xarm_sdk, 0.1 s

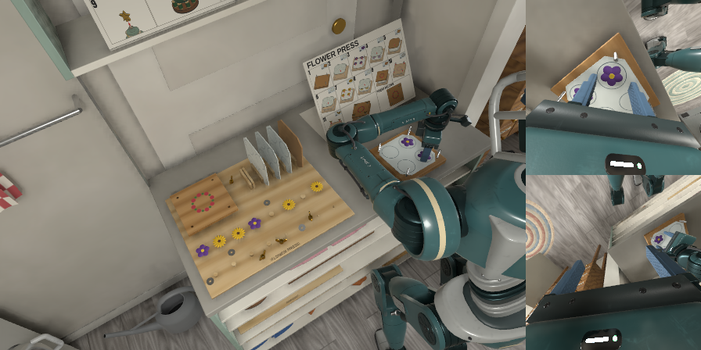R 286 -206 321, 0 0 -100, 0 100 0, 110. L 390 1 53, 0 0 -100, -88 47 0, 56. Base. Camera -301 538 980, 62 0 -79, -15 -98 -12
right.set_servo_cartesian([286.4, -205.8, 321.4, 180.0, 0.0, 180.0])
right.set_gripper_position(850)
left.set_servo_cartesian([389.8, 1.2, 53.3, -179.9, -0.2, -118.2])
left.set_gripper_position(436)
base.move(0.0, 0.0, 0.0)

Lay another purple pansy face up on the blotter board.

right.set_servo_cartesian([286.4, -205.3, 321.5, 180.0, 0.0, 180.0])
left.set_servo_cartesian([387.3, 58.7, 55.5, -180.1, -0.3, -114.8])
left.set_gripper_position(447)
base.move(-0.1, 0.1, 0.0)
